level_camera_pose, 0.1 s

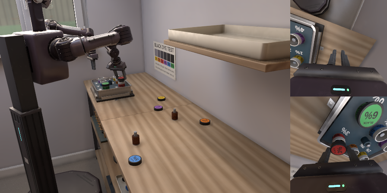R -196 456 1712, 15 94 31, -90 0 44, 54. L -446 440 1998, 0 100 0, -55 0 84, 15. Base. Camera 587, -2 33 94, 100 6 0
R451614678515594531410500544054 L389610749500600500445500584015 B500500500

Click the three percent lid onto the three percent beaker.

R451614678515594531410500544044
